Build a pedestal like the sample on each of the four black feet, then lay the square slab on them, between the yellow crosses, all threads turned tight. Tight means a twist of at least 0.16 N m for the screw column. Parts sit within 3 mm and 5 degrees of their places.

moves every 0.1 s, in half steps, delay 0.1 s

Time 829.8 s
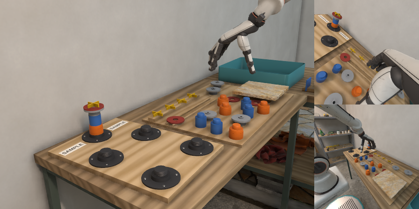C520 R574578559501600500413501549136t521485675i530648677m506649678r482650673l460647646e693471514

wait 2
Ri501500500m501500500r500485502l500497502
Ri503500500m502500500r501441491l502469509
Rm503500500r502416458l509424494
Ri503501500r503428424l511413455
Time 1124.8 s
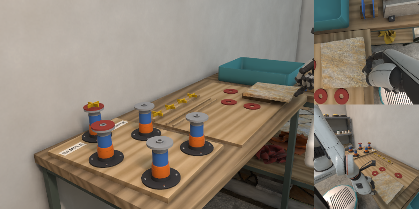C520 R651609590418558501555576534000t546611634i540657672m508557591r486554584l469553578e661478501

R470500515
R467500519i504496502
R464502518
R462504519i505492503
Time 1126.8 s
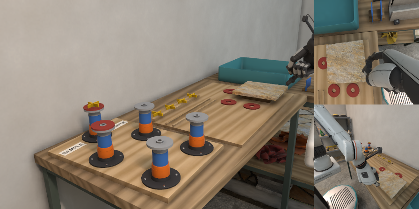C520 R643596595419558502555576534000t546611634i541655672m508557591r486554584l469553578e656476496

hold
Rt500497503m500500501
Rt499478522i498498502m500497516
Rt491434544i495495504m500514557r500500502l501500501
Rt484398540i493490505m500559581r500502507l501501504
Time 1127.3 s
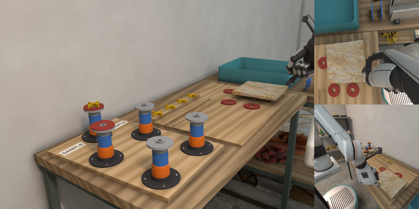C520 R643596595418558501555576535000t546600647i540656673m507554601r486554584l469553578e656476496

Rt481400519i495494503m502590566
Rt483439500m502577530r500501504l501500503
Rt490469494r500500502l501500502
Rm500514499r500501502l501501502
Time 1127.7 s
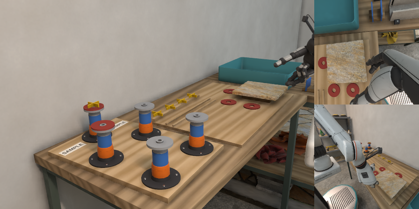C520 R643596595418558501555576535130t524493678i534648677m509641679r486555590l470554582e656476496

Rm500505499
R500498500499498498500r499501502l500501501
R496496502506486481500r499501502l500501501
R492492502514474464500l500501501
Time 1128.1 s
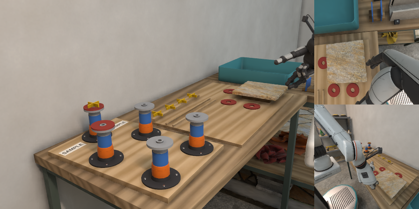C520 R643596595420560500556575536136t522484675i534648677m509649678r486557593l470555584e656475495

R487488500517466454500
R488492499518466451500
R488492499518466451500
R487492500518464451500
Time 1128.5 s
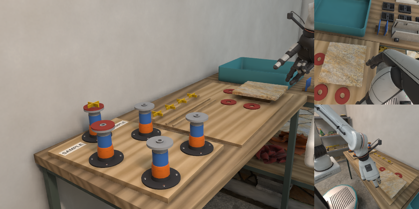C520 R643596595446584492565548559136t522484675i534648677m509649678r486557594l470556585e650473488

R487494497517466454500
R487496497516468456500
R487498495516470456500
R488500495515472459500
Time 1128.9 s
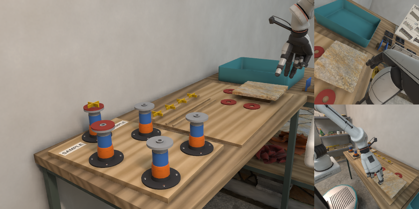C520 R642596595480598494559517579136t522484675i534648677m509649678r486557594l470556585e647472482

R489500496513476467500
R495498498507486483500
hold
hold
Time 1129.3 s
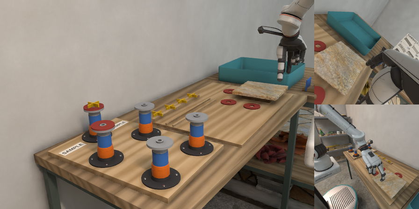C520 R642595595500600500549500587136t522484675i534648677m509649678r486557594l470556585e646472481

hold
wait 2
R500500500
hold
hold
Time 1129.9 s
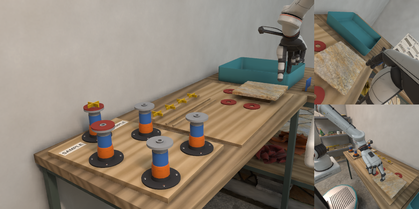C520 R642596595499600500549500587136t522484675i534648677m509649678r486557594l470556585e646472481

hold
R488486512t499509501i500495500m500495500
R475476530t499514501i500490500m500489500
R455486553499500498500t500515501i500489500m500487500
R441506569t500512500m500488500
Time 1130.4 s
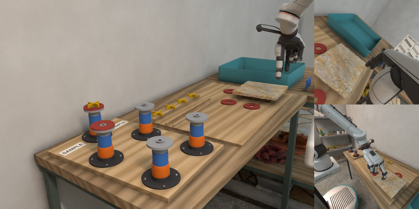C520 R638593600499600500549500587123t521495677i533638679m509641678r486557594l470556585e644473486

R434520579t500513500i500493499m500488500
R433526582t500513500i500489500m500488500
R433530580t500514500i500488500m500488500
R434530579t500511500i500488500m500488500
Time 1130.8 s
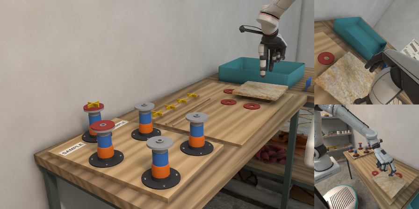C520 R624598618500600499549501587094t521511677i534627678m509626678r486557594l470556585e637480505

R434530579t500510500i500488500m500488500
R434532579t500509500i500488500m500488500
R434536579t500507500i500488500m500490500
R437538576t500501500i500499500m500499500r500500499l501500499
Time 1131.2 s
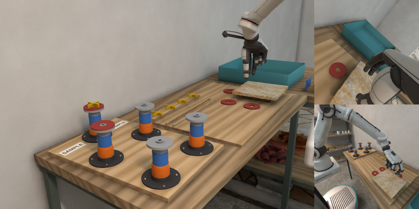C520 R609605636501600498549501587066t521524677i534612678m509611678r486557594l470556585e628493522

R442544571t500498500i500499500m500499500r501500500l501500500
R450550562t500498500i500499500
R467550541t500503500i500496500m500496500r500500499l500500499
R480542523t500502500i500498500m500498500r499500500l500500501
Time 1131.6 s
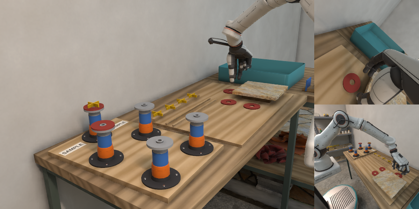C520 R598616650501600498549501587064t521523677i534609678m509609678r486557594l470555584e620509534

R493520508t500502500i500499500l500500501
Rt500506499i500497499m500498499r500500498l500500498
R502496499t500501500i500499500m500499500r501500500l501500500
Rr500500501
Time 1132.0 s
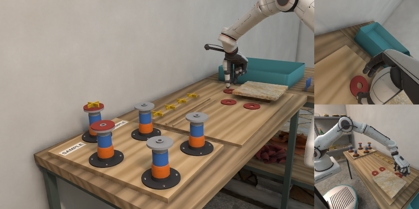C520 R596621653500600499549500587056t521528676i534606678m509606677r486557592l470556584e620511535

Rm500501501l500500501
R504502498
R504506500
R504508500
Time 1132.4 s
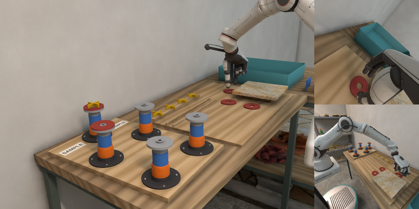C520 R596621653500600500549500587058t521527677i534606678m509607678r486557594l469555584e620511536

R504508500l501500500
R504508500
R504508500501500502500
R504508498
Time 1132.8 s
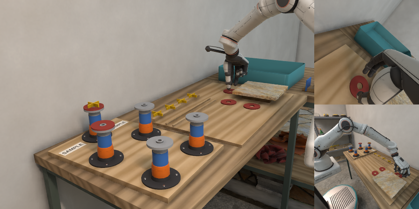C520 R597624653500600500549500587058t521527677i534606678m509607678r486557594l470555584e620512536

R503508496
R501508497
R499508498
R499506498
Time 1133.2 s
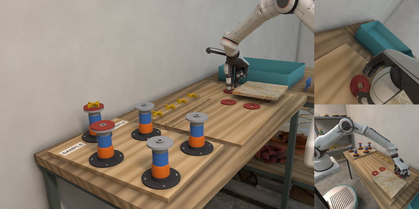C520 R597626653499600500549500587058t521527677i534606678m509607678r486557594l470555585e620513537

R499504498
R501502497
R501502497
R501502497
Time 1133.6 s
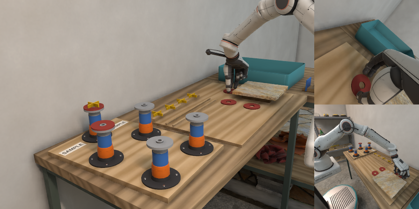C520 R597628654499600500549500587058t521527677i534606678m509607678r486557594l470555585e620514537

R501502497
R501502497
R501504497
R501496497
hold
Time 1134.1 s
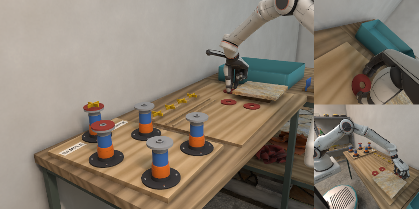C520 R597628654499600500549501587058t521527677i534606678m509607678r486557594l470555585e620514538

R501498497
hold
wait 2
R501498497502500499500t500505500i500495500m500495500
R501500497
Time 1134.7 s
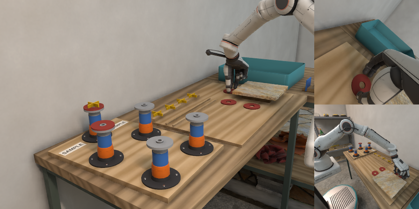C520 R597628654499600500549500587058t521527677i534606678m509606678r486557594l470555585e620514537

Ri500495500m500495500
Rt500505500i500495500m500499500
Rt500505500i500495500
Ri500495500
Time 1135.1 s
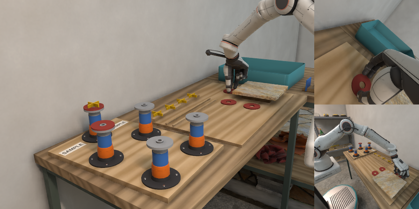C520 R597628653500600500549500587050t521530677i534599678m509603678r486557594l470555585e620514537

Rt500506500i500495500
Rt500501500i500495500
Ri500494500
Rt501507499i500498499m500497499
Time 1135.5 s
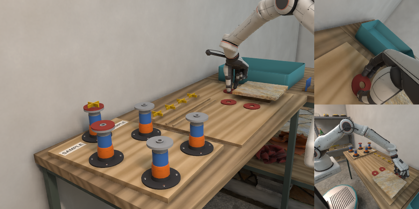C520 R597628654500600501549500587047t521529677i534594679m509602678r486557594l470555585e620514537

Rt501515497i499495498m500494498r500500497l500500497
Rt502523495i499492497m500491497r500500496l501500496
R501496497t502525495i498490498m500490497r500500496
R501476497r500500496l501501496
R501450497t502523495r500500496
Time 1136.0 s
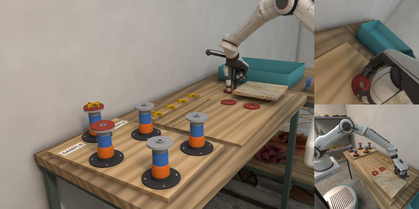C520 R597627653500600500549500587045t521532677i534595678m509602678r486557590l470556581e620513537

R499422494500496500500i499490497r500501496l501501497
R496408487499492498500r500501496l500501497
R489404472499486498500
R480404454500482500500r500501496l500501497
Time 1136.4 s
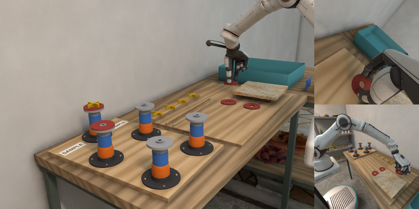C520 R596611652500600501545499589044t522533677i534595678m509602678r486558585l470557577e622503530

R471418432500480500500
R464438418498480501500r500501497l500501497
R456460406498480501500r499501497l500501498
R455478400497480499500
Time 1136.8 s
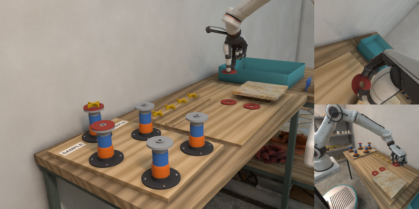C520 R589595637500600501531499595044t522533677i534595678m509602678r486558581l469558573e625489515

R454490398497480499500r499502499l500501499
R454494398498482501500
R453494396498482501500
R453496396497480499500
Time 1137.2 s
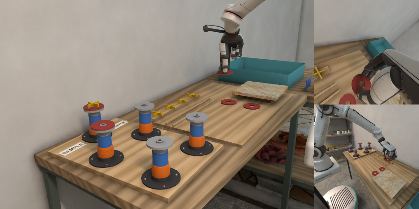C520 R579593615500600502517498598044t522533677i534595678m509602678r485560580l469560572e627480501

R453496396496480500500
R453496396496480502500
R453496396498480501500
R454496398497480499500
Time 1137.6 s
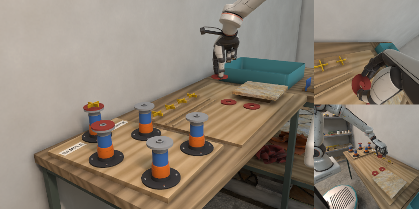C520 R568592593500600502502498600044t522533677i534595678m509602678r485560580l469560572e630475488

R453496396496480500500
R453496396496480502500
R454496398496480502500
R453496396496478500500
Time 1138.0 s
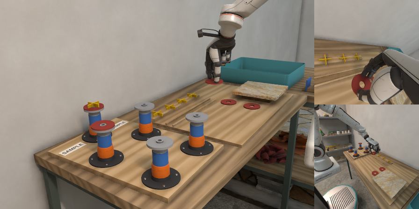C520 R558591571500600502487498599044t522533677i534595678m509602678r485560580l469560572e634473479

R452496399497478499500
R452496399498480501500
R454498398496480502500
R455498400496480500500
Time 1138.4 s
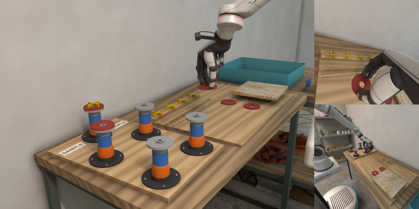C520 R547589549500600502472498596044t522533677i534595678m509602678r485560580l469560572e638471473

R452496399496480500500
R452494399496480500500
R454496398496480500500
R451496397498478501500
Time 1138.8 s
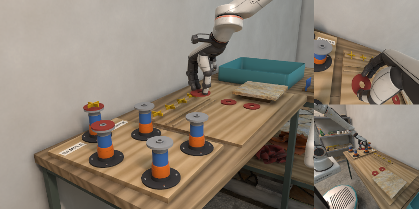C520 R537589527501600502458499591044t522533677i534595678m509602678r485560580l469560572e639471470

R452496399498480501500
R451496397496480500500
R453496400496480500500
R454496398496478502500
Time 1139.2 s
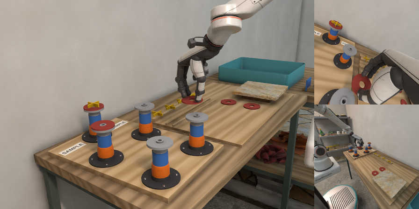C520 R526588505501600502445499584044t522533677i534595678m509602678r485560580l469560572e636472468

R453496396496478502500
R452496399497480499500
R452496399497480499500
R452496399496480502500
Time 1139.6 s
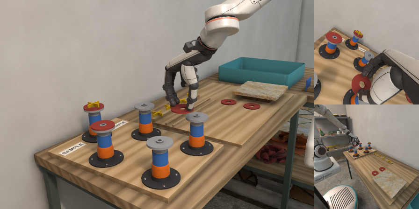C520 R515587482501600502433499574044t522533677i534595678m509602678r485560580l469560572e630473465

R453498400496480502500
R455502400498480501500
R457510403498480501500
R460520415496482502500
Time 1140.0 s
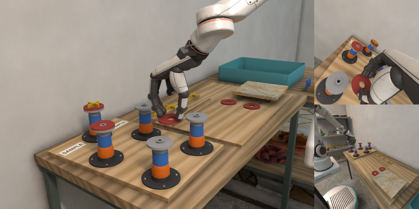C520 R505587460501600502423499563044t522533677i534595678m509602678r485560580l469560572e622475460

R471532441496488502500
R483536466
R493524486
R501506497
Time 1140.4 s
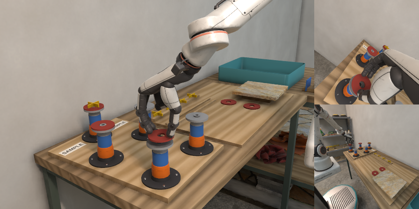C520 R499594449501600501418500558044t522533677i534595678m509602678r485560580l469560572e615478457

hold
hold
hold
hold
hold
